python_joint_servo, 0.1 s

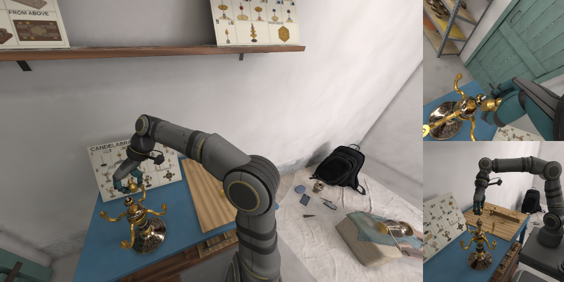R joints 20 16 55 84 22 74 -74, 381 268 312, 0 0 -100, -21 98 0, 21, tips 13 22 104, 20 55 105, 5 55 105. Torso joints 459. Base. Camera 21 128 707, 76 -29 -59, -36 -93 0
arm.servo_j([0.351, 0.275, 0.958, 1.474, 0.391, 1.287, -1.289])
arm.gripper.move(0.021)
arm.move_thumb(0.013, 0.022, 0.104)
arm.move_index(0.020, 0.055, 0.105)
arm.move_middle(0.005, 0.055, 0.105)
torso.move(0.459)
base.move(0.000, 0.000, 0.000)

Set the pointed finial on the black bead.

arm.servo_j([0.270, 0.308, 0.974, 1.430, 0.356, 1.292, -1.240])
arm.gripper.move(0.006)
arm.move_thumb(0.014, 0.040, 0.099)
arm.move_index(0.019, 0.046, 0.102)
arm.move_middle(0.005, 0.047, 0.102)
